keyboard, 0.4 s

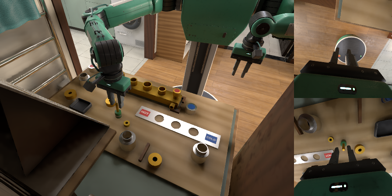R -109 468 452, 1 100 0, -90 1 43, 28. L 399 442 609, 0 100 0, -90 0 43, 26. Camera 560, 1 70 72, 100 -1 0

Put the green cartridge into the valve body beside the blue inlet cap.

R> f16 w1
